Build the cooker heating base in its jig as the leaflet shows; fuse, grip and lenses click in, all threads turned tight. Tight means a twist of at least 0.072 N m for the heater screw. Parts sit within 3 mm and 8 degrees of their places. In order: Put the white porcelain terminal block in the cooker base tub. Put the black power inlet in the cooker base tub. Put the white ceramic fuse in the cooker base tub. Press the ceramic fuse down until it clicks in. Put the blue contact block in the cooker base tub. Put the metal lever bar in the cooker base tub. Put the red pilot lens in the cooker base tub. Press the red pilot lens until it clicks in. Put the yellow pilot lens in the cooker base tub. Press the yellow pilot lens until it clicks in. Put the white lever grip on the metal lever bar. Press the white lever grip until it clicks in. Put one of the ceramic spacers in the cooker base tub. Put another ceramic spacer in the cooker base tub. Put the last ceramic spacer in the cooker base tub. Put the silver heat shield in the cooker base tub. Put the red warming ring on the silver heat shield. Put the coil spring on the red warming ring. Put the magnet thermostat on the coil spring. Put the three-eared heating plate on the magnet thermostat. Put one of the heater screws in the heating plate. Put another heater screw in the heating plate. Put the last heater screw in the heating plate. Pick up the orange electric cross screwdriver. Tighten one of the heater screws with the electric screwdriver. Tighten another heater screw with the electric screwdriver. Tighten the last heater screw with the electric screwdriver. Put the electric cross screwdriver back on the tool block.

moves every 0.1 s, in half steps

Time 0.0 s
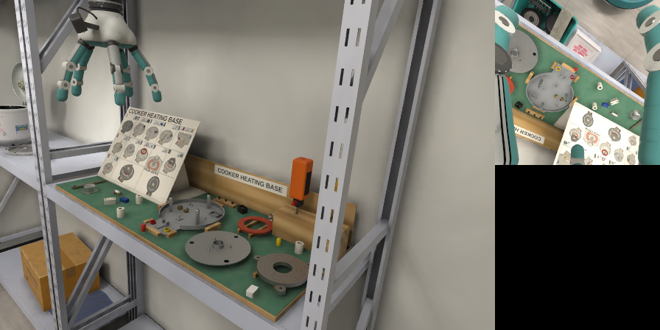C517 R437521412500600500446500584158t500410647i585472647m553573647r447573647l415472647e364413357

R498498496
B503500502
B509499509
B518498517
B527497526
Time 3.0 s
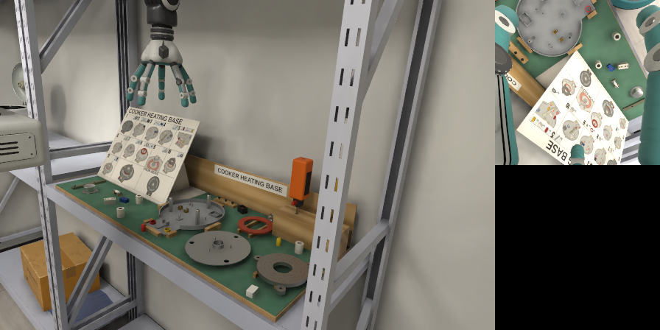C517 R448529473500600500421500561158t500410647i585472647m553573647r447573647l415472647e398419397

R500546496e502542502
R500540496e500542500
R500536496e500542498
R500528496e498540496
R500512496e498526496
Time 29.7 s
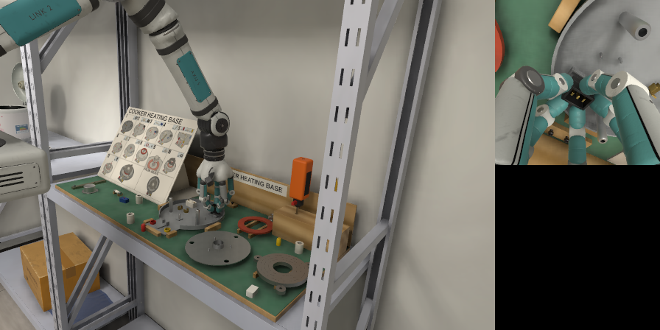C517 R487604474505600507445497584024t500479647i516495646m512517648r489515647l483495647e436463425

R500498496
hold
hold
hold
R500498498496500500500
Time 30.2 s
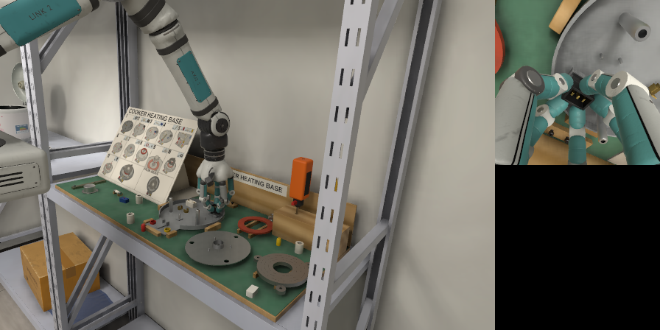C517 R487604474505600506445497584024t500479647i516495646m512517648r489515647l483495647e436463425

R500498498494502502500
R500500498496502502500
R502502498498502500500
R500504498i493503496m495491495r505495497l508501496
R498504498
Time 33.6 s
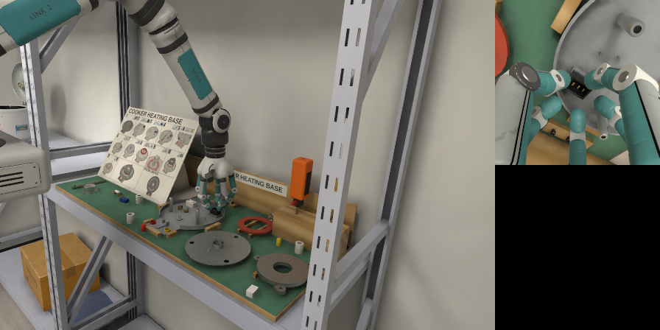C517 R487601474505600503446500584035t500475647i523493646m515521647r485520647l476492647e435462425

R500468498
R500484498
hold
R500498498
hold
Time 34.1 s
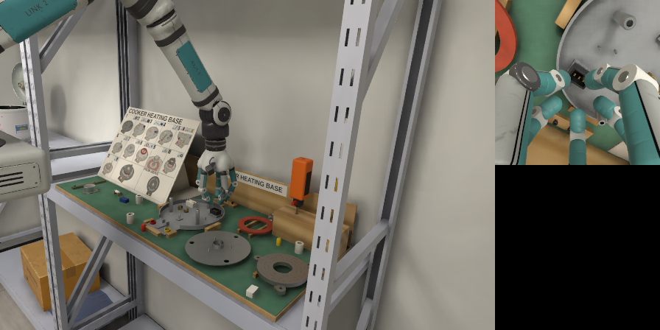C517 R487597474505600503446500584035t500475647i523493646m515521647r485520647l476492647e434460424

R492482496500498500500
R476456495500496500500
R446450496500494500500
R410466498498490502500
R388488503498488502500
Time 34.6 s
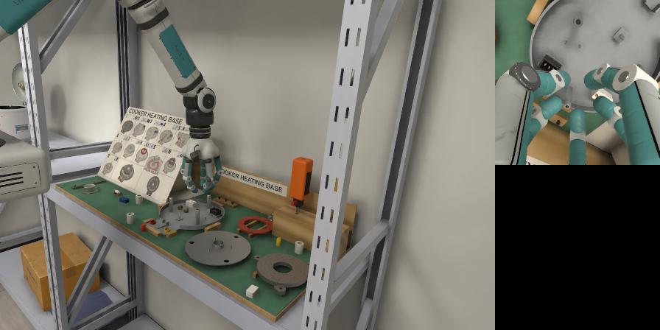C517 R473589474504600503441500581035t500475647i523493646m515521647r485520647l476492647e426452421

R381500511498490502500
R383508515500490502500
R385512519500490502500
R385514525500490502500
R387516531498488502500
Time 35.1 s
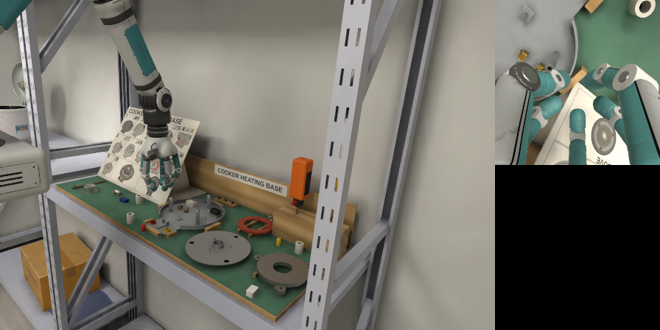C517 R441592480503600502434501575035t500475647i523493646m515521647r485520647l476492647e412447425

R390518539498488502500
R394520543500490504500
R398522550500490504500
R401522556500488502500
R409522562500488502500
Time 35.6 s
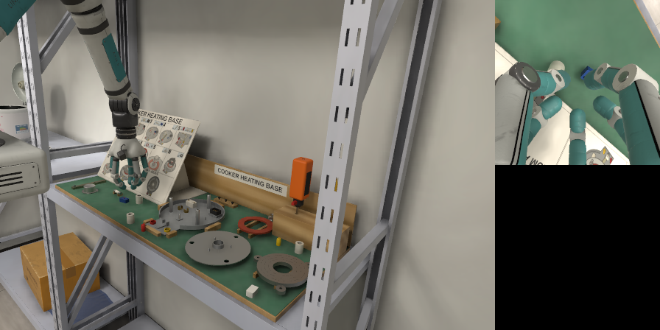C517 R413598495502600500426501567035t500475647i523493646m515521647r485520647l476492647e400452435

R419520565500488504500
R433518559500490504500
R452514550500490502500
R471508533502492502500
R487502513
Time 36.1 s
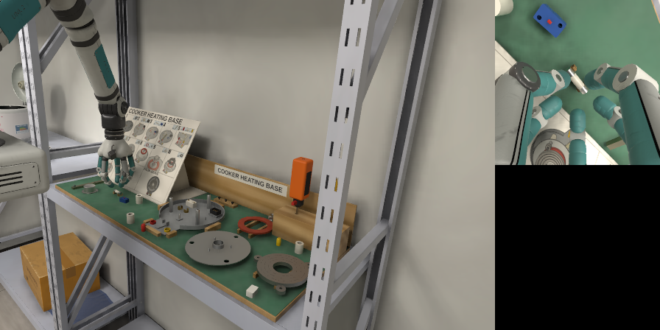C517 R399603508500600500421500561035t500475647i523493646m515521647r485520647l476492647e392460445

hold
R502498496500500500500
hold
hold
Rt500484500i494502500m507509500r495506500l507502500
hold
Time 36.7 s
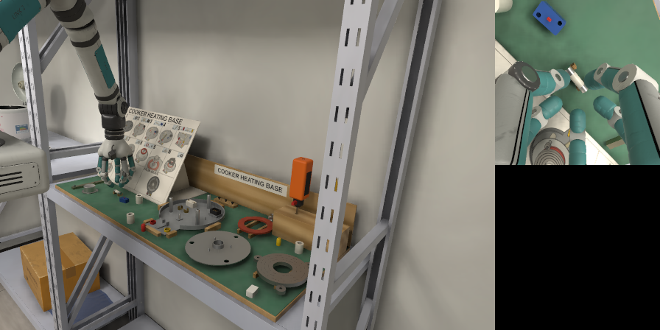C517 R399603508500600500421500561039t500471647i523493647m516522647r485521647l477493647e392460445

Rm507510500
Rm505507500
Rm503504500
hold
hold
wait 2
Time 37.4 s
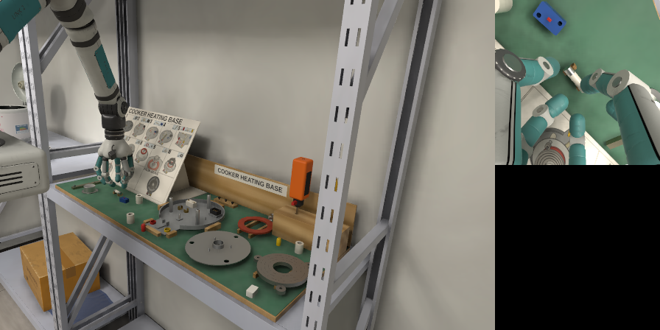C517 R399603508500600500421500561060t500459647i517494646m524533647r481526647l483494647e392460445

R500510498500502500500
R498522498500504500500
R498528498
R500526498
R500522496
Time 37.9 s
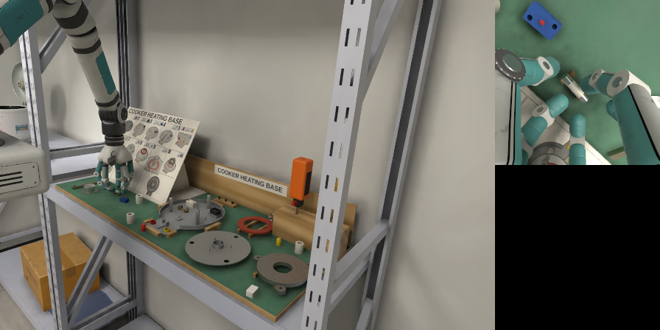C517 R399608508500600500422500562060t500459647i517494646m524533647r481526647l483494647e392464448

R500516496
R500508496
hold
hold
Ri496501500l504502500
hold
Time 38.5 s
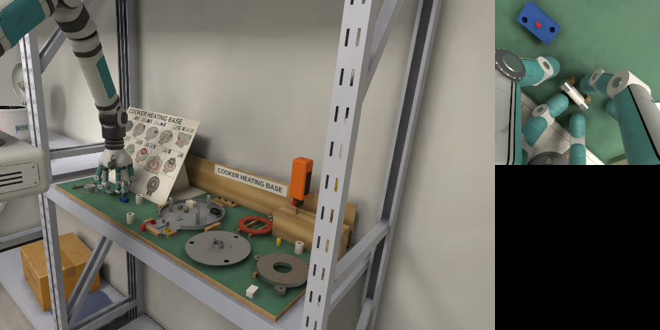C517 R399611508500600500422500562060t500459647i517495647m524533647r481526647l484495647e393465449

Ri496501500l504501500
Ri496501500l504501500
Ri496501500l504501500
Ri496501500l504501500
Ri496501500l504501500
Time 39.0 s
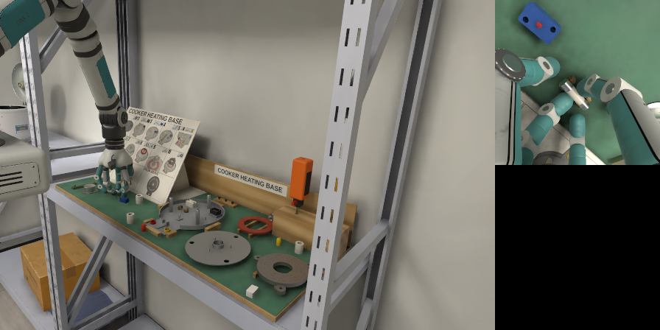C517 R399611508500600500422500562060t500459647i512496647m524533647r481526647l488496648e393465449

Rl504501500
Ri496501500
Ri495502499r500500499l506501498
Ri494502498l508502497
Ri491503495l510502495
R502500496
R508488490i491502495l509501495
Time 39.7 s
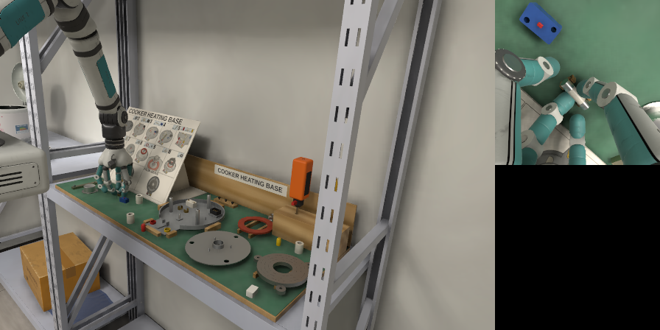C517 R399610508500600500422500562060t500459647i511498649m524533647r481526646l489498649e393465449

R521472483i490501495
R547458468i490499495
R574452453i490498495
R590454446
R594460446
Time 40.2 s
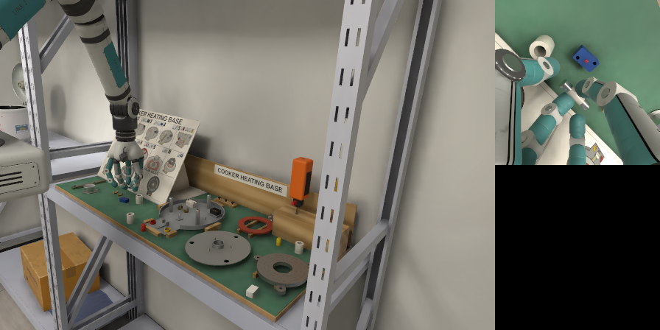C517 R414601499500600500422500562060t500459647i510496648m524533647r481526646l489497649e400456440

R596466446
R600470448
R602474450
R602476450
R602480450
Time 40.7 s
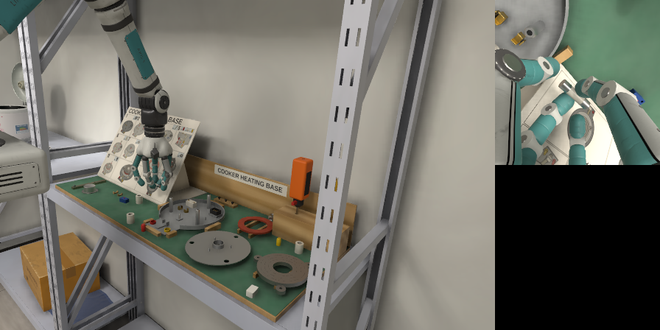C517 R441593485500600500422500562060t500459647i510496648m524533647r481526646l489497649e412450429

R602486454
R598504464
R583524478500502500500
R540544496
R500556510500500498500
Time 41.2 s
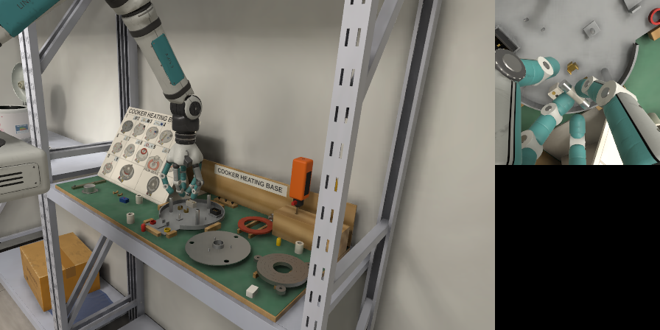C517 R463597478499600500422499563060t500459647i510496648m524533647r481526646l489497649e424455427

R486552509
R492540502
R498520498
hold
hold
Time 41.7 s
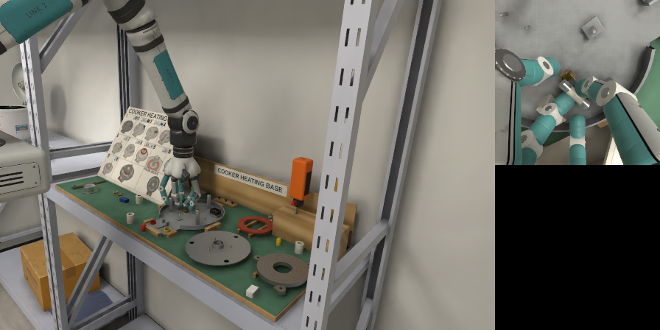C517 R461606479500600500422500563060t500459647i510496648m524533647r481526646l489497649e425460432

R500498496502510502500
R500500496504520502500
R502502496502516502500
R500502498
R500504498
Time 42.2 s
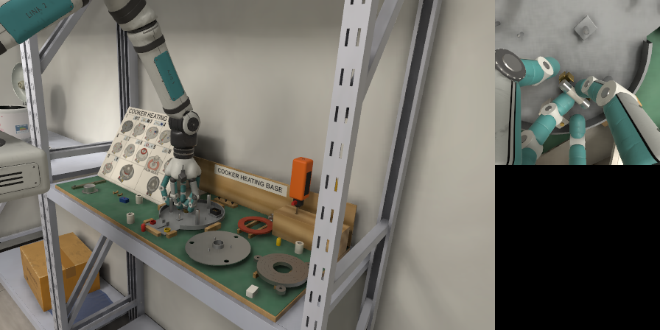C517 R461606479499600501429498570060t500459647i510496648m524533647r481526646l489497649e426460431

R500504498
hold
R500502498
hold
hold
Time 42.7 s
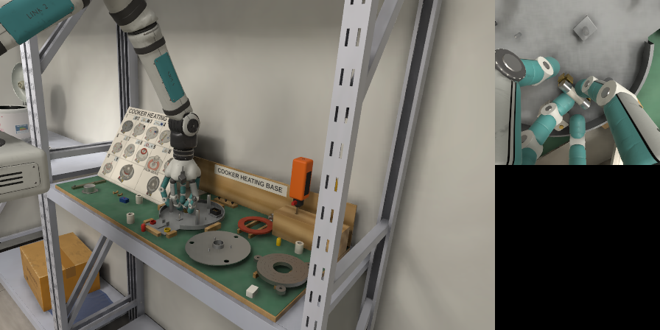C517 R461607479499600501429498570060t500459647i510496648m524533647r481526646l489497648e426461432

hold
R500498498
R500494498
R500492498
R500492498
R500494496
hold
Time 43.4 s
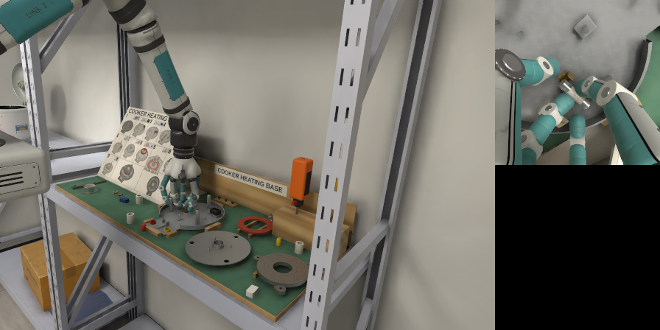C517 R461606479499600501429498570060t500459647i510496648m524533647r481526646l489497649e426460431

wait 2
R500498498
hold
R500500498500502498500
hold
R500502498500500500500
R500504498
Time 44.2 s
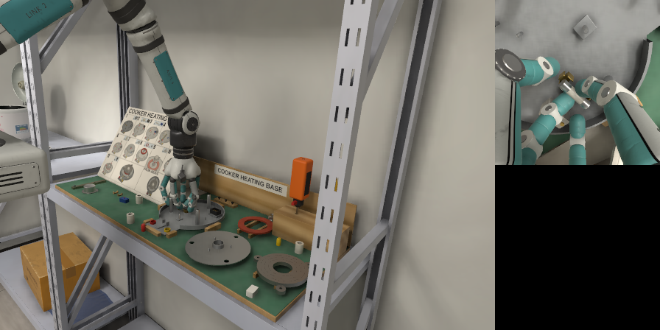C517 R461607479499600501429499570060t500459647i510496648m524533647r481526646l489497649e426460432

R500504496
R502502498
hold
hold
hold
R500500498
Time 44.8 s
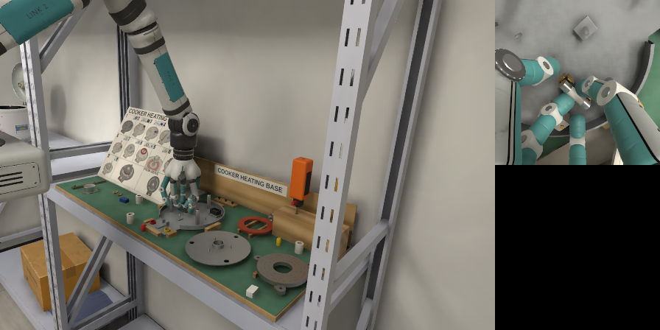C517 R461607479499600501429499570060t500459647i510496648m524533647r481526646l489497648e426461432

hold
Ri504499501l496499501
hold
Ri504499501
Ri504499501l496498501
Ri504499500l496498500
